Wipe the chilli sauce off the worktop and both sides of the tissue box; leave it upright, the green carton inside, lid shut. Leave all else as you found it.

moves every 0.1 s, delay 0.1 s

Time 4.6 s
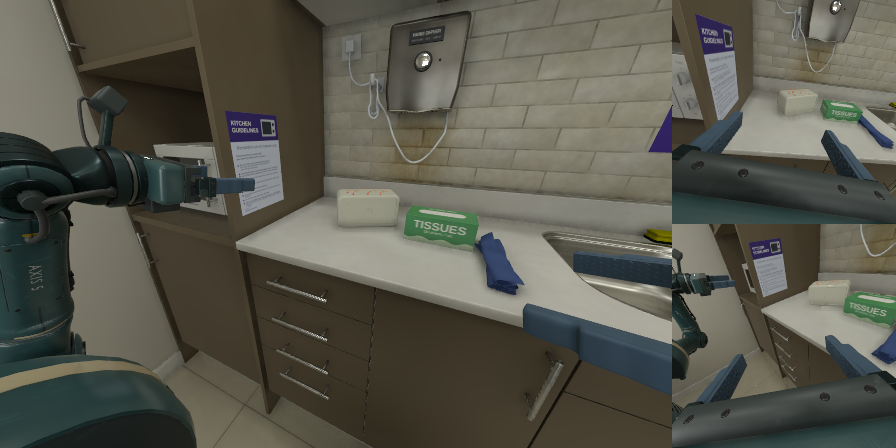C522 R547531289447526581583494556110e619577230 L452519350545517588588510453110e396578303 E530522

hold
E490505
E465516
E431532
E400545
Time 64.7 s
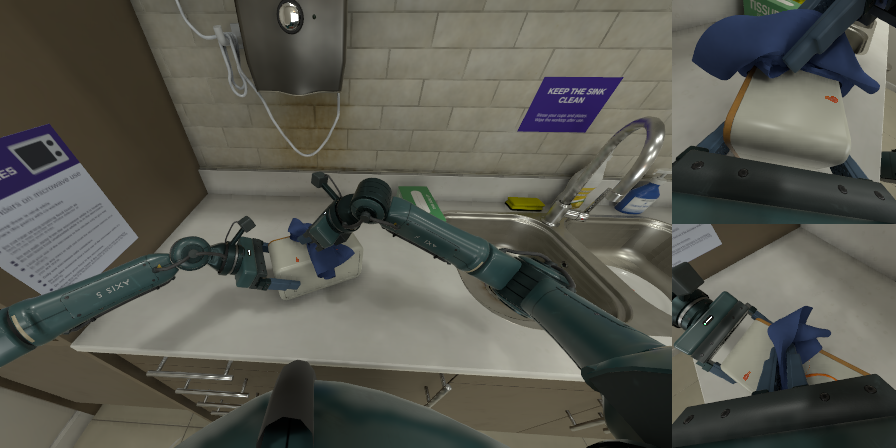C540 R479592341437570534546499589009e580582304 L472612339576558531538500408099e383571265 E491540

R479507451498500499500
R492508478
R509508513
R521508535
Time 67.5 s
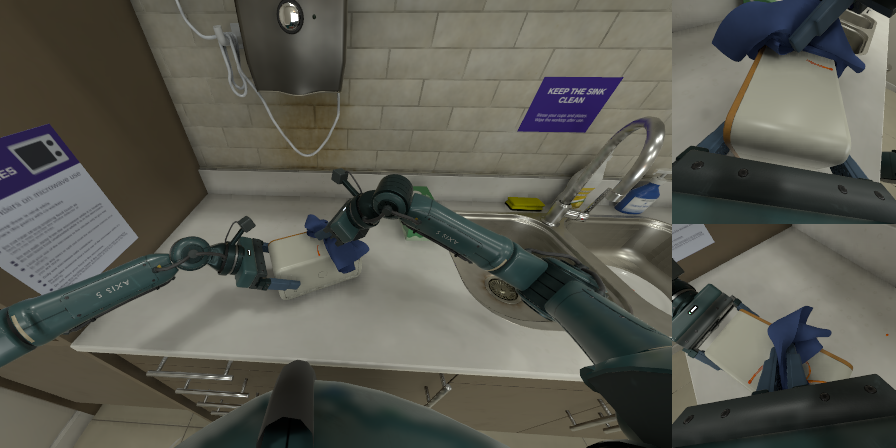C540 R488592345437569534546499589009e588580301 L472611339576557531538500408099e383571265 E491540

R479508452
R492508479
R509508512
R514508521
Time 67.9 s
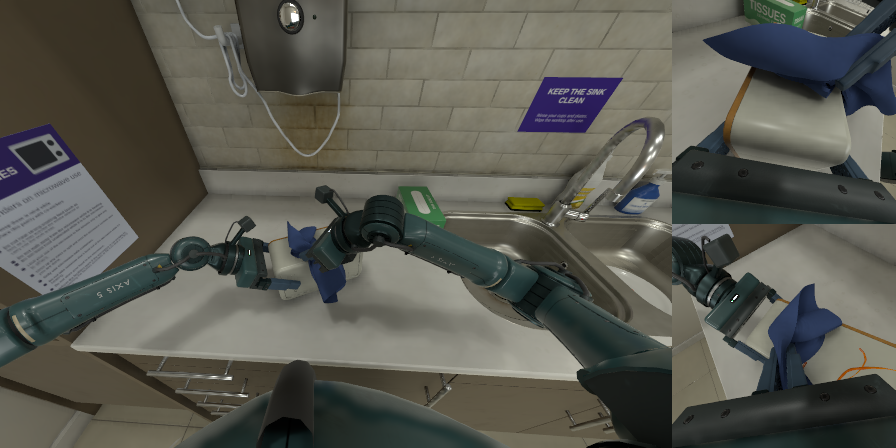C540 R485592336436569533545500589009e587582301 L473612339576557531538500408099e383571265 E491540

R508508512
hold
hold
hold
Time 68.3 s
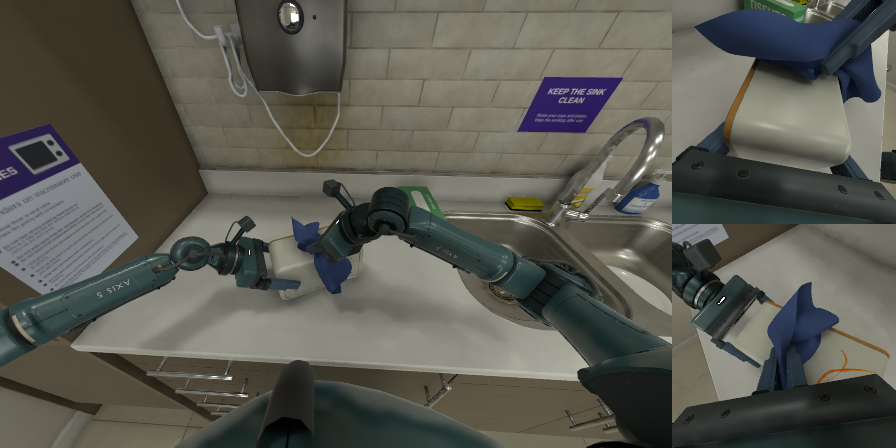C540 R487592338436570533546500589009e588581301 L472612339576557531538500408099e383571265 E491540

hold
R503508506
R511509520
R519509533
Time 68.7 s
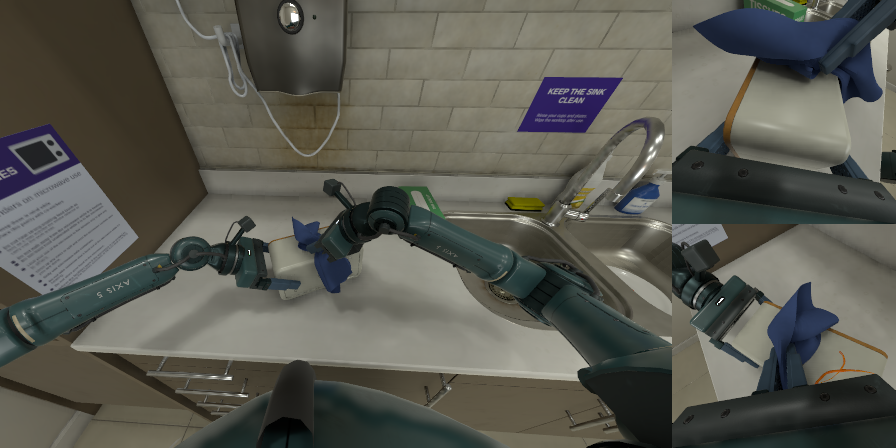C540 R488592342436569533546500589009e589581301 L473612339576557531538500408099e383571265 E491540

R524509539
R525509541
R524509541
R520509532
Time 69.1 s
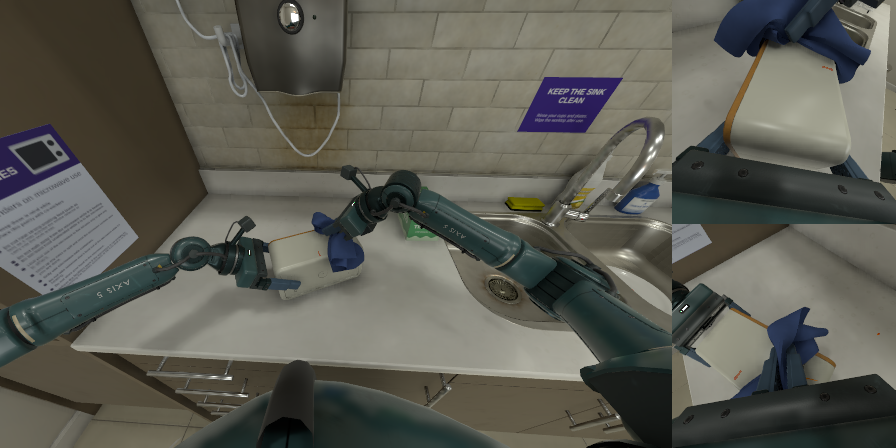C540 R498591360436569533546500589009e592577301 L472611339576557531539500408099e383571265 E491540

R505508502
R489508471
R480508453
R478508450
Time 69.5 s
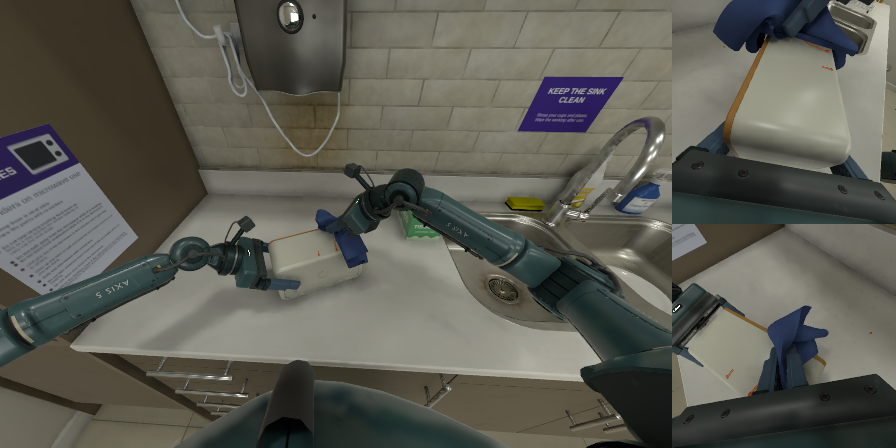C540 R494591348437569534547499588009e593578300 L472611339576557531538500408099e383571265 E491540

R478508450
R482508458
R499508492
R516509526
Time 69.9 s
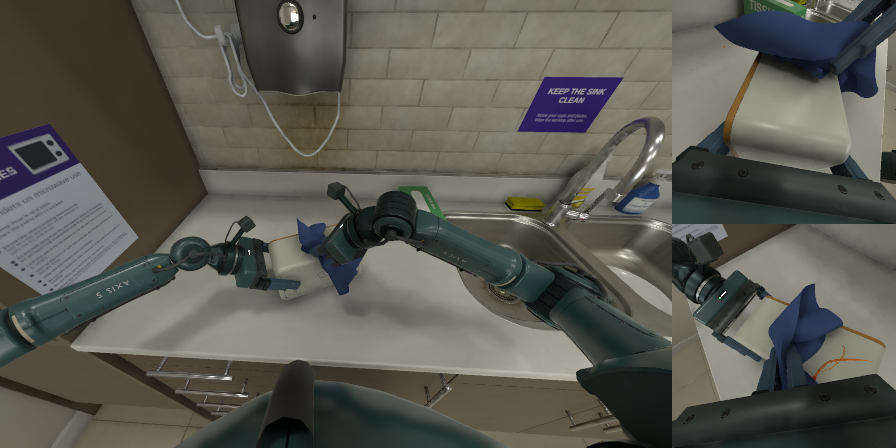C540 R490592338436569533546499589009e591581299 L473612339576557531538500408099e383571265 E491540

R527509545
R529509548
R529509548
R524509540
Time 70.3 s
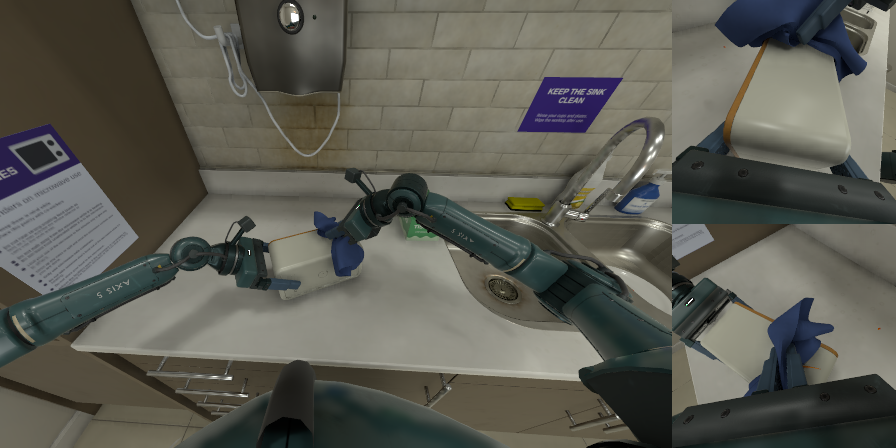C540 R500591355436569533546500589009e595577299 L472612339576557532538500408099e383571265 E491540

R508508508
R492508476
R483508459
R481508455
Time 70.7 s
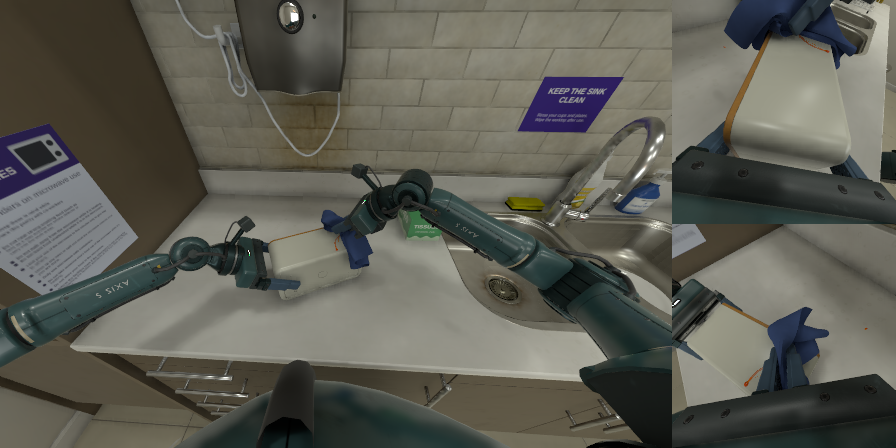C540 R499591351437569534547499588009e596577298 L472611339576557531538500408099e383571265 E491540

R480508455
R484508462
R499508491
R513509520
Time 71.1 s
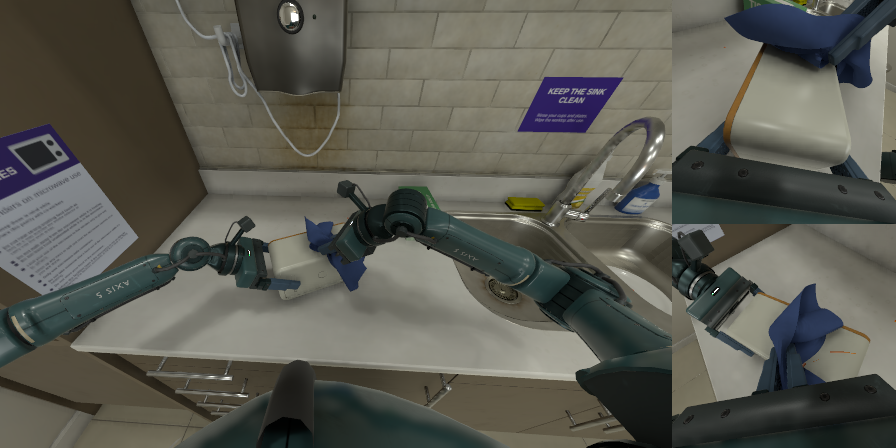C540 R494592338436569533546499589009e595580297 L473611339576557532538500408099e383571265 E491540

R523509537
R525509540
R525509541
R521508533
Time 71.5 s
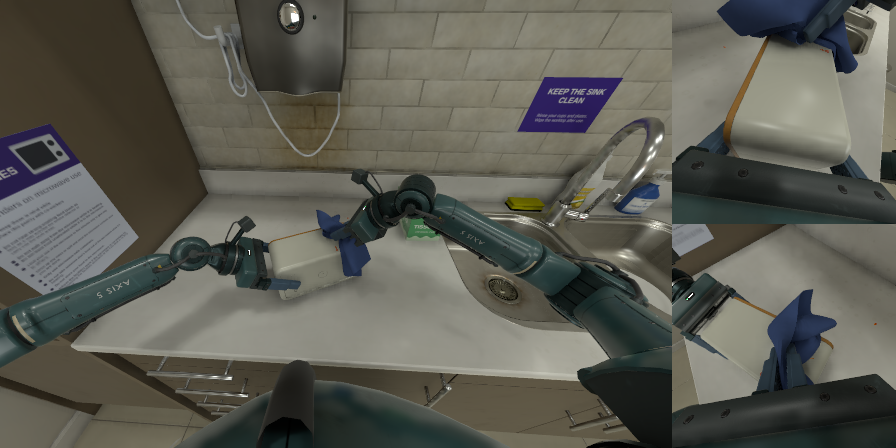C540 R502591353436569533546500589009e598576298 L473611339576557532538500408099e383571265 E491540

R508508507
R494508481
R485508466
R483508462
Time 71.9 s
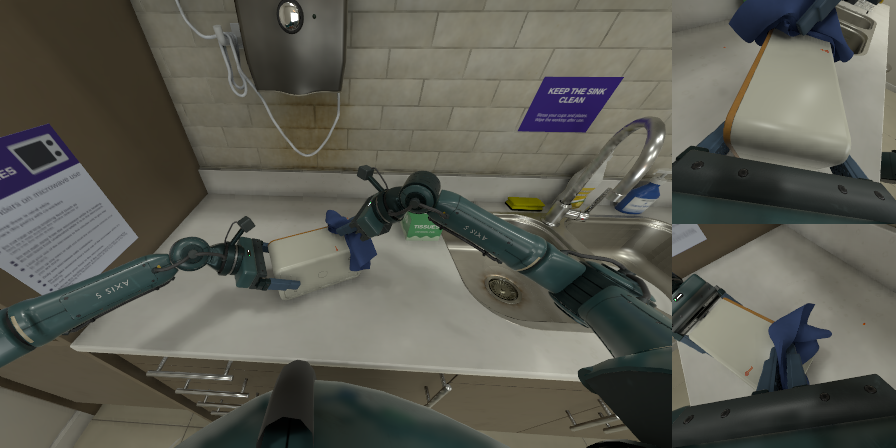C540 R501591348437569534547498588009e599577297 L472611339576557531538500408099e383571265 E491540

R483508462
R487508470
R502508498
R517509526
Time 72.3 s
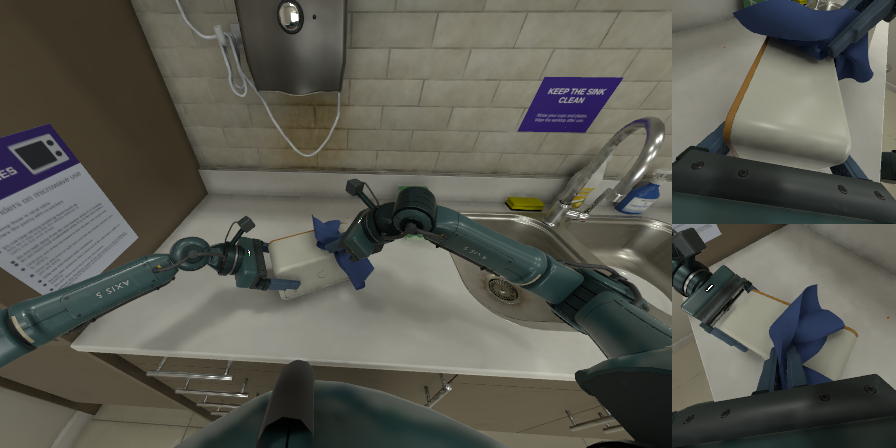C540 R499592342436570533546499589009e598578296 L473612339576557532538500408099e383571265 E491540

R527509543
R524509538
R508508508
R492508477
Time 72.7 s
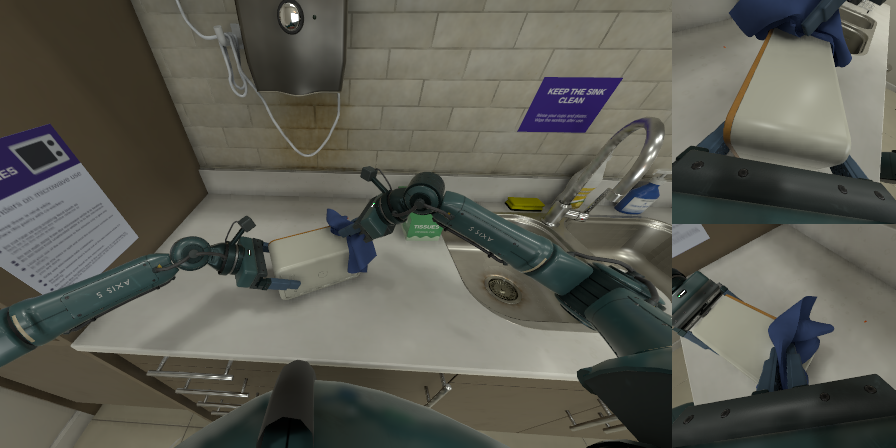C540 R505591352436569534546499589009e600576296 L472611339576557531538500408099e383571265 E491540

R482508460
R485508465
R502508496
R516508520
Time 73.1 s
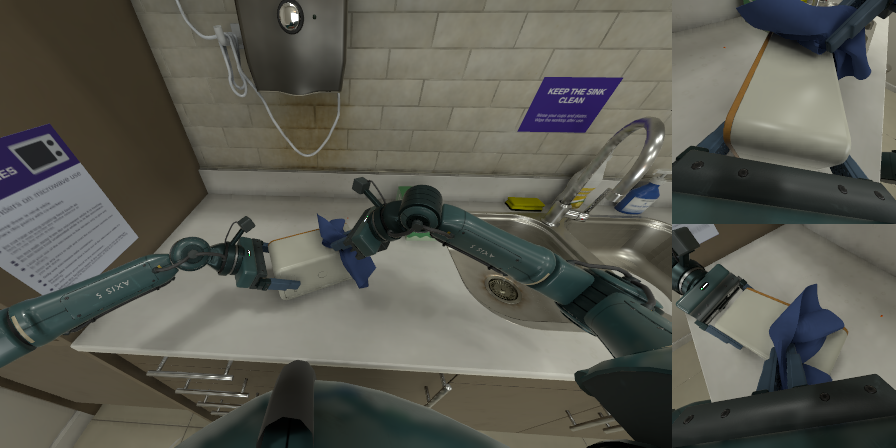C540 R501592341436569534546499589009e601577295 L473611339576557532538500408099e383572265 E491540

R510508511
R495508489
R491508484
hold
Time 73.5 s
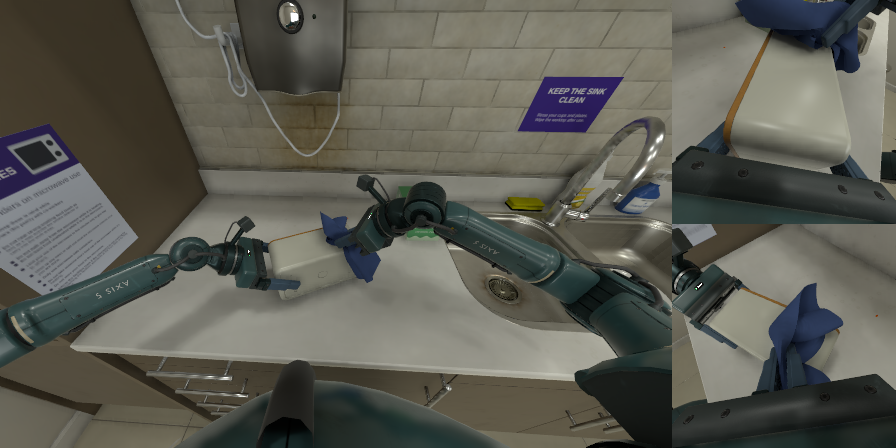C540 R502592342437570534546499589009e601577294 L472611339576557532538500408099e383572265 E491540

hold
hold
hold
hold
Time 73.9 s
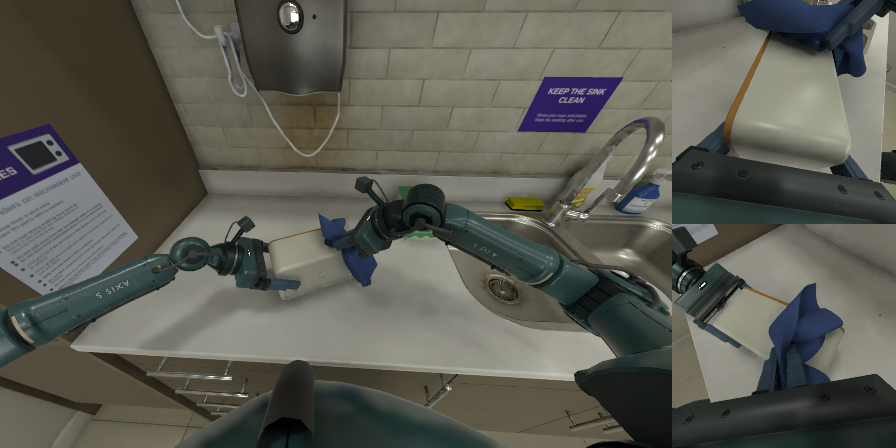C540 R502592341437570534546499589009e601577294 L472611339576557532538500408099e383571265 E491540

R500489499
R502471500
R511463505
R524471508
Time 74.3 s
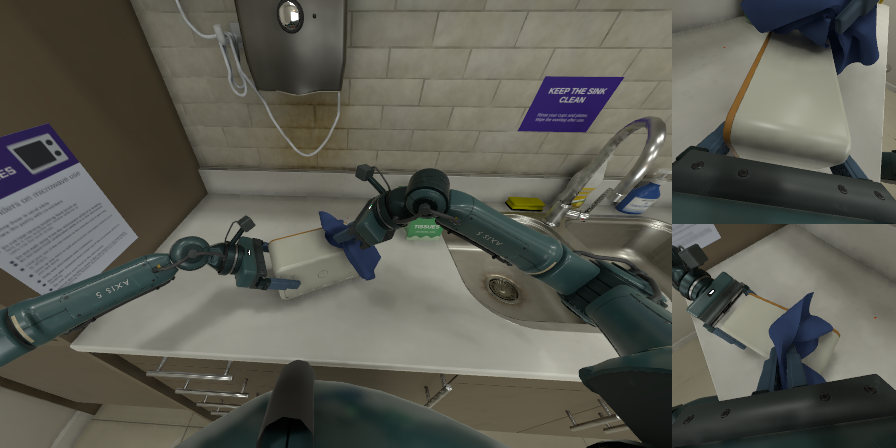C540 R504582342438571533546500589009e601573297 L473611339576557531538500408099e383571264 E491540

R539481513
R549488517
R552493518
R551494518499500500500
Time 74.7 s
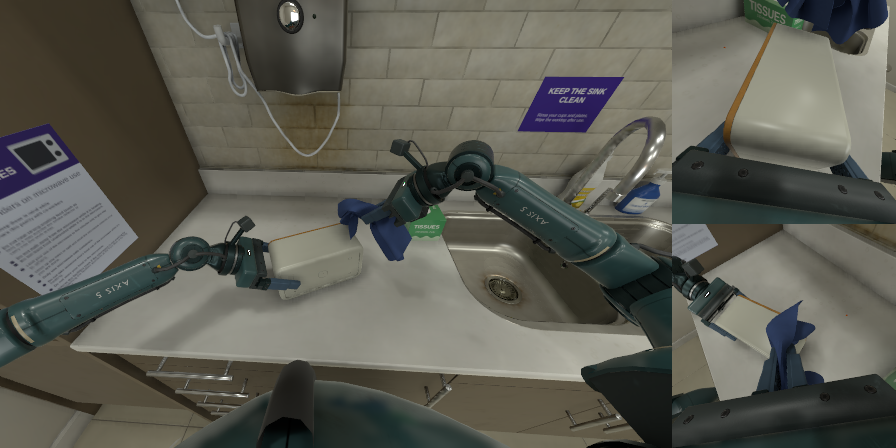C540 R523576348437571533546500589009e612566289 L472611339576557532538500408099e383571264 E491540

R551495517
R551495517500500500500 L500500500
R551495517
R547495516500500500500
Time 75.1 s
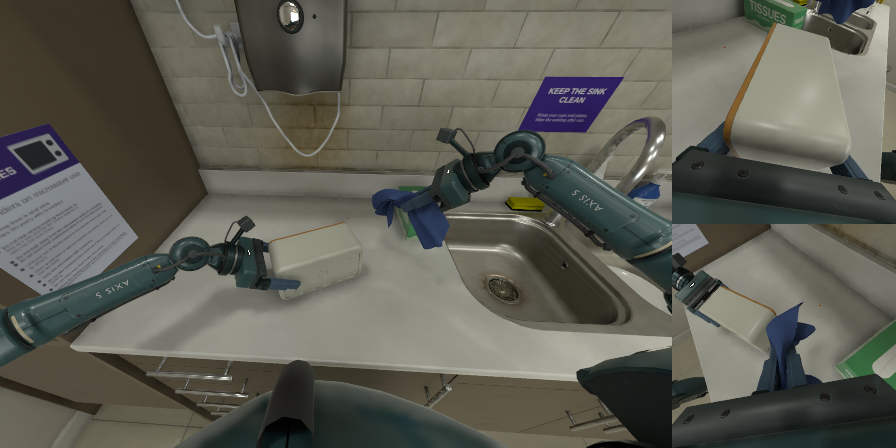C540 R545573355437571533546500589009e620561281 L472611339576557532538500408099e383571264 E491540

R529496510
R510499504
hold
hold
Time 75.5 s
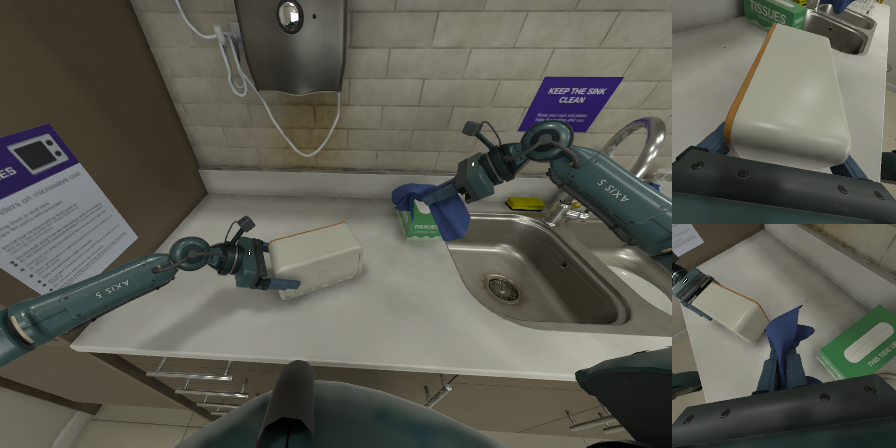C540 R552572358437571533546500589009e621560280 L472611339576557532538500408099e383571265 E491540

hold
hold
hold
hold
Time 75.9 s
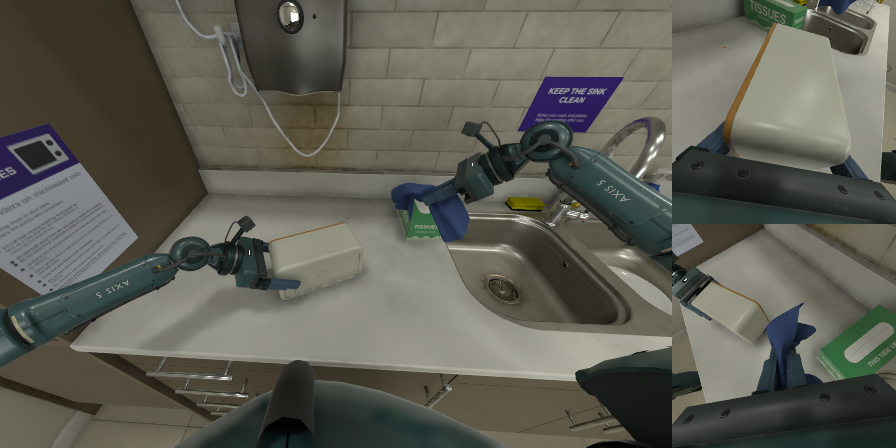C540 R552572358437571533546500589009e621560280 L472611339576557532538500408099e383571264 E491540

hold
hold
hold
hold
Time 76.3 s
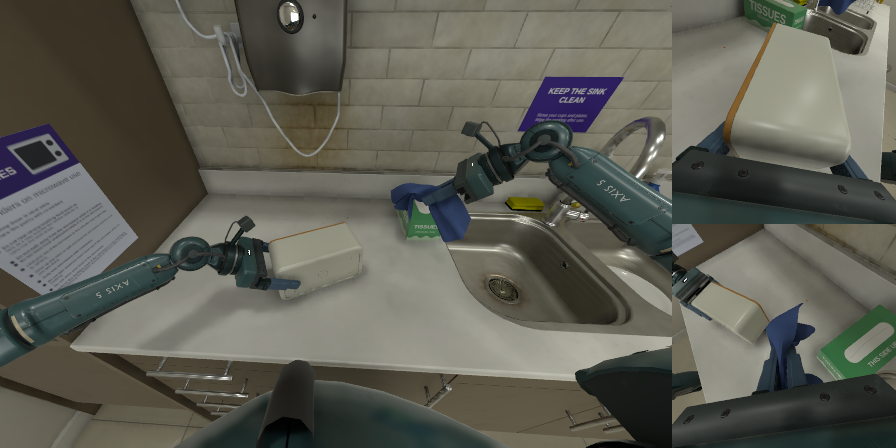C540 R552572358437571533546500589009e621560280 L472611339576557532538500408099e383571264 E491540

hold
hold
hold
hold
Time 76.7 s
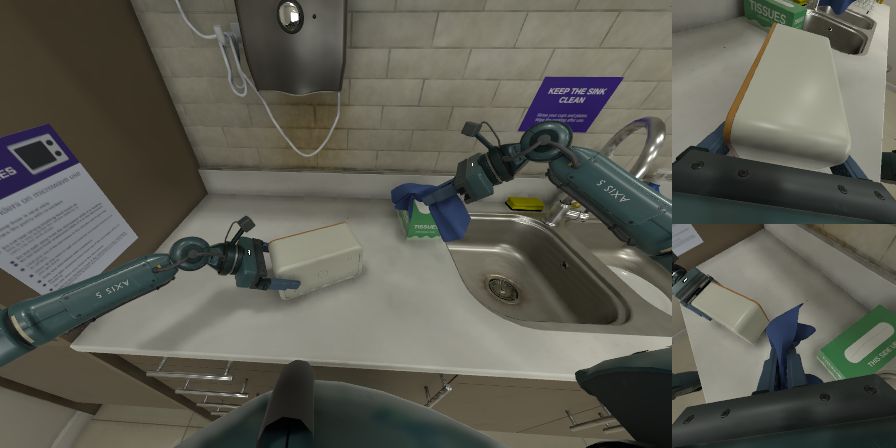C540 R552572358437571533546500589009e621560280 L472611339576557532538500408099e383571264 E491540

hold
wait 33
L500484500
L501469500499500500500
L506461502498498498500
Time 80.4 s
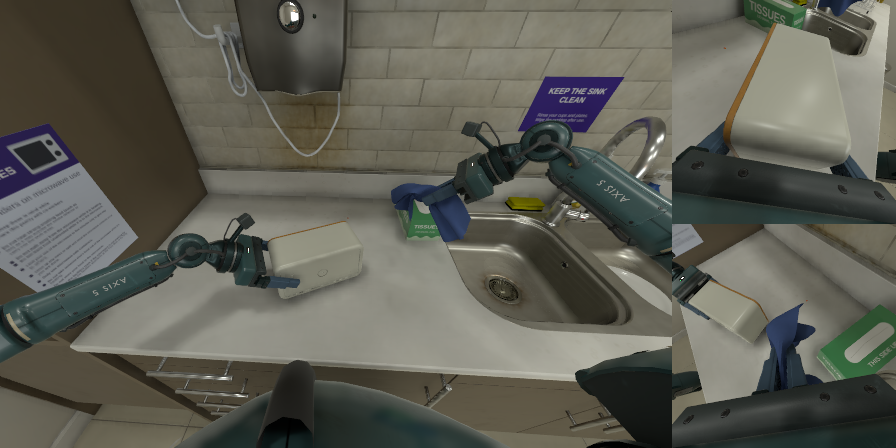C540 R552572358437571532546500589009e621560279 L473605339575558531539499408099e382568265 E491540

L512464503495496495500
L519464506492494493500
L524465507490492492500
L525466508489491491500
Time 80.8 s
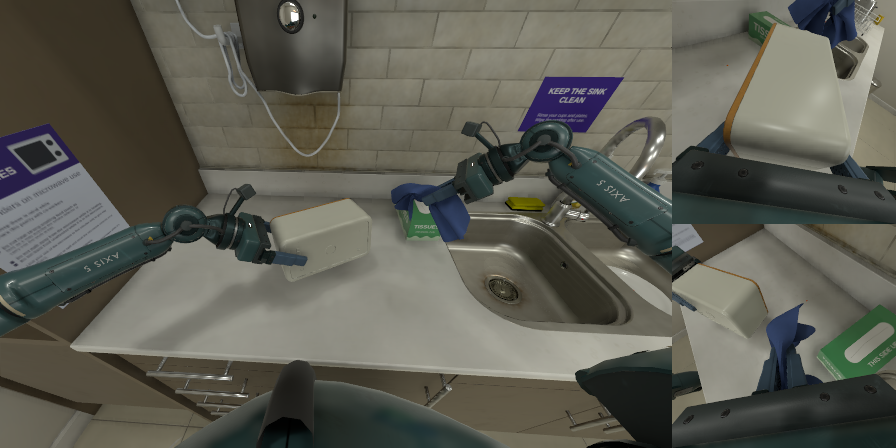C540 R552572358437571532546500589009e621560280 L480590341577556531546485413099e385564271 E491540

L525467508489492491500
L525467508490492491500
L523470507488490490500
L514481504476483487500
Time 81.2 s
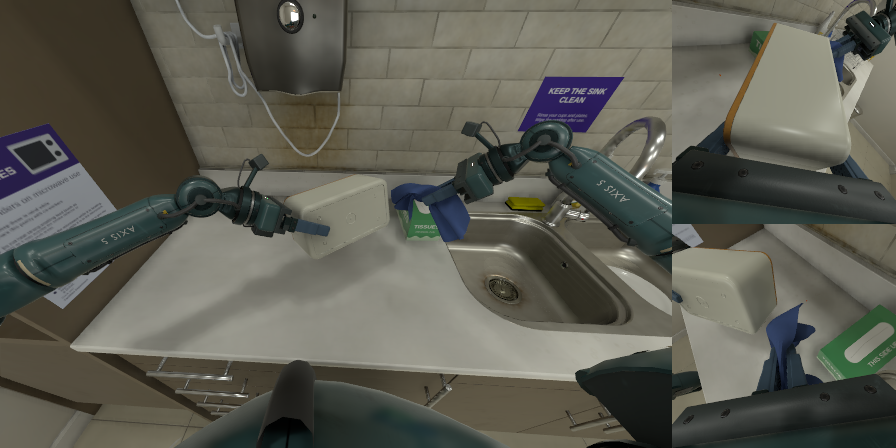C540 R552572358437571533546500589009e621560280 L491577345580551532554464424099e390559279 E491540

L505493502465477484500e500491503
L500499500460475483500e498493500
L499500500459474483500
L500499500458474482500
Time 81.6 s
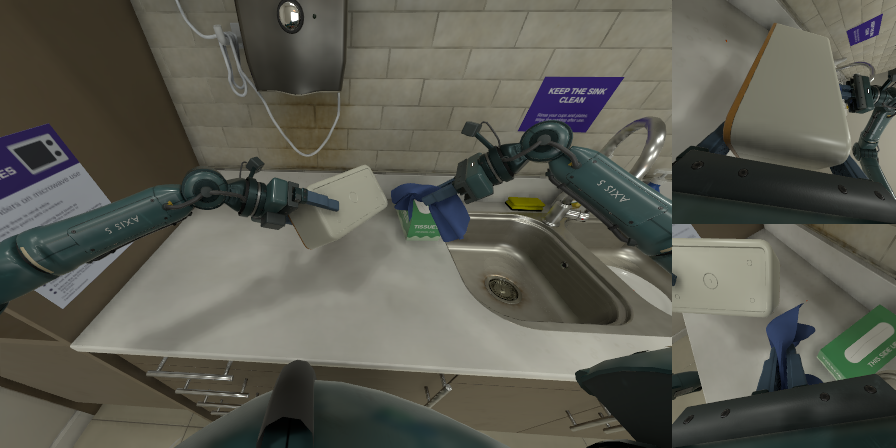C540 R552572358437571533546500589009e621560280 L492575345580550533558421480099e390556280 E491540

L500499500458474482500
L500499500458474483500
L500500499459473483500
L500499499459473483500
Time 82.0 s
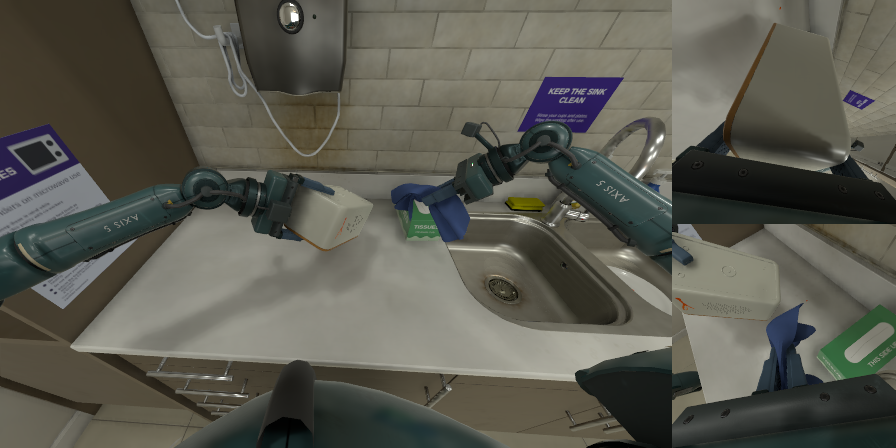C540 R552573358437571532546500589009e621560279 L492575345580550533530419551099e390555280 E491540

L500499500459474483500
L500499500458474483500
L502501500460474483500e499492501
L508505503470480487500
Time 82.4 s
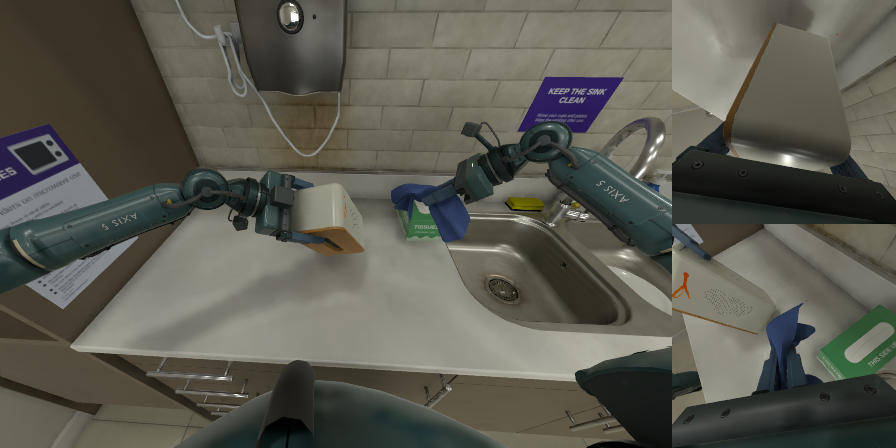C540 R552572358437571532546500589009e621560280 L493575346580550534480469593099e390551281 E491540

L516510507480487491500
L520513509484490493500
L518515507485491494500
L508516503489493495500
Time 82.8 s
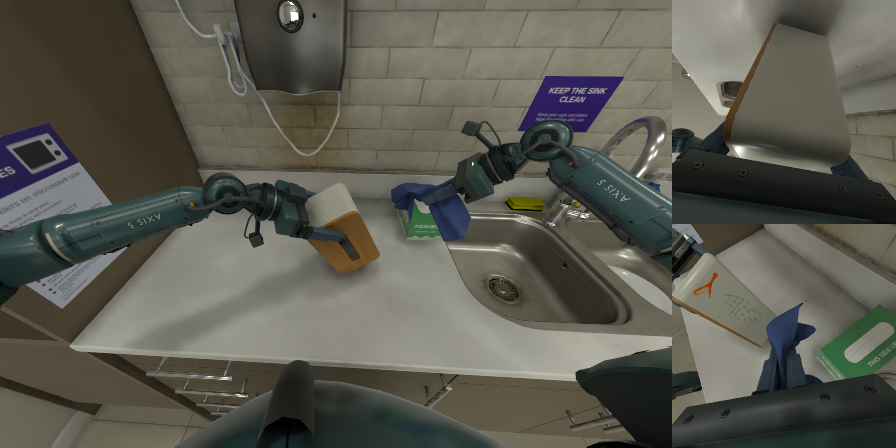C540 R552572358437571532546500589009e621560280 L500581349580550533465495593099e396552285 E491540

L497517498492495496500
L483522492
L475530487
L470536485498501504500
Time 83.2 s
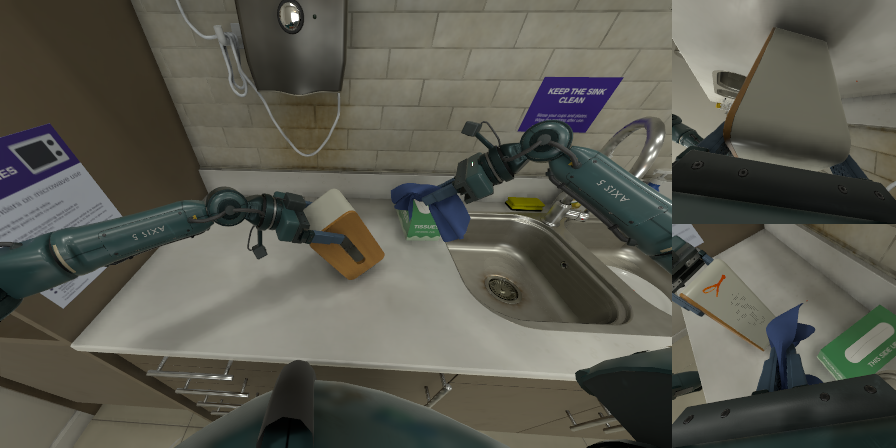C540 R552572358437571533546500589009e621560280 L494586347582546535461500592100e391557281 E491540

L471535487
L472534488
L474531488
L478530490
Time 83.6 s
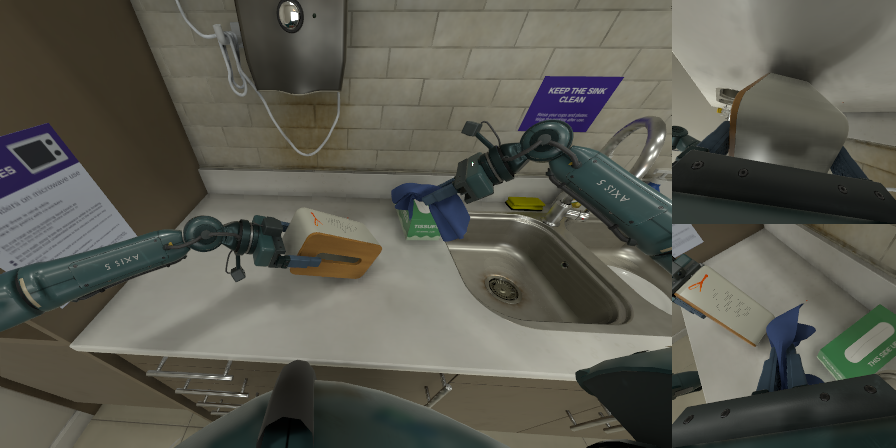C540 R552572358437571532546500589009e621560280 L481600341580549534461500592100e384563271 E491540

L482526493
L486525494
L488523495
R500500500 L490522496499500501500
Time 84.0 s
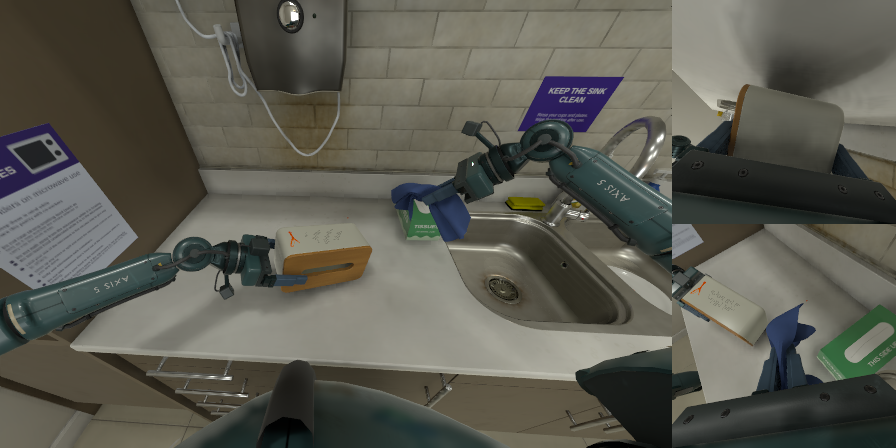C540 R552572358437571533546500589009e621560280 L476609339580549534461500592100e382568265 E491540

L491521497
L495514498
hold
hold
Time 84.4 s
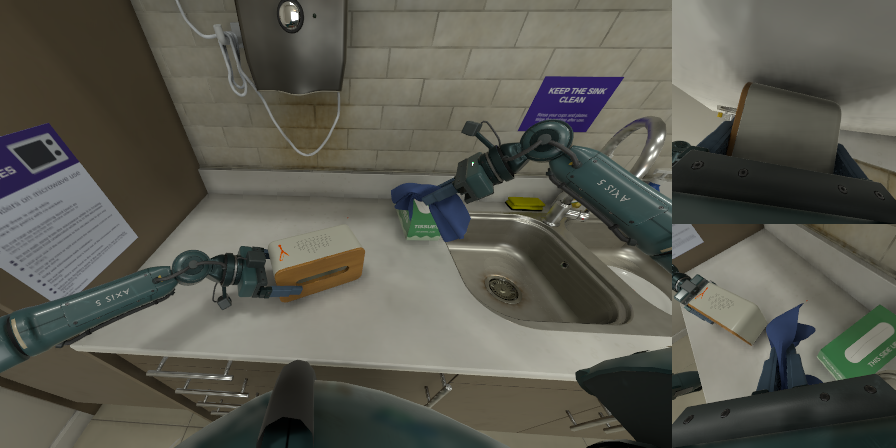C540 R552572358437571533546500589009e621560280 L474614338581549534461500592099e382571263 E491540

hold
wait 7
R484512499498494496500
R467523497497488492500
R459527497497485490500
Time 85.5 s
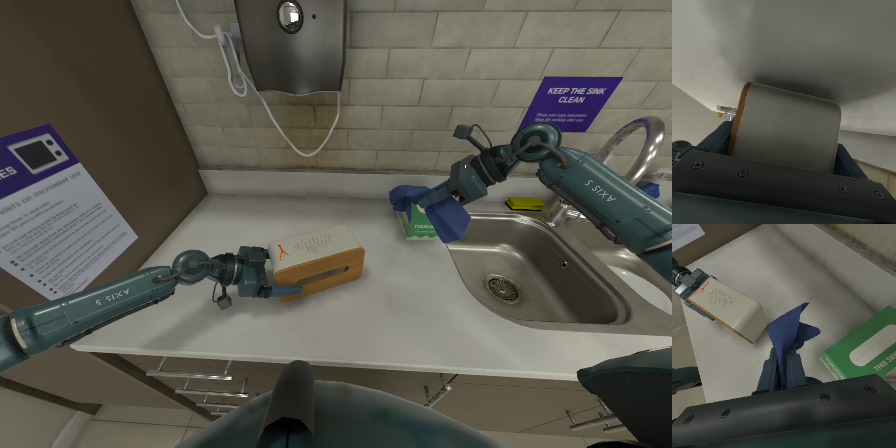C540 R545577358439575525538500593009e617563285 L473614338580549534461500592099e382571263 E491540

R460526496497485489500
R460524494497486490500
R459520492497488492500
R457512489
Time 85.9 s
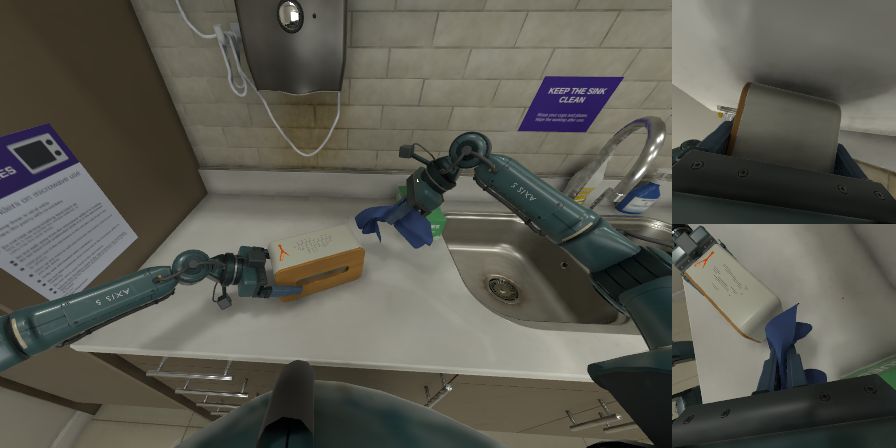C540 R528587355447584510519500598009e604567298 L474614338581549534461500592099e382571263 E491540

R455505486500498499500
R454502484 L499501500
R453501484
R453501483500500501500
